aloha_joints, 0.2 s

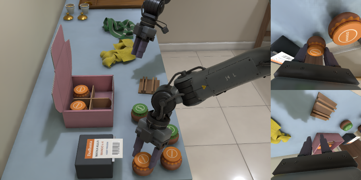R joints -11 33 -38 100 -26 -35 36, 292 -110 138, 26 41 -87, -62 77 18, 30. L joints -32 21 -19 89 25 -47 66, 194 361 55, 21 33 -92, -84 54 0, 55. Torso joints 748. Base. Camera 147 880 754, 12 -77 -63, -99 -16 1
[-0.565, 0.366, -0.335, 1.561, 0.442, -0.824, 1.147, 0.58, -0.200, 0.581, -0.661, 1.745, -0.450, -0.619, 0.627, 0.31, 0.748, 0.000, 0.000, 0.000]

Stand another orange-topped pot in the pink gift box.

[-0.573, 0.370, -0.332, 1.578, 0.444, -0.833, 1.144, 0.53, -0.200, 0.581, -0.662, 1.744, -0.450, -0.619, 0.626, 0.31, 0.749, 0.000, 0.000, 0.000]
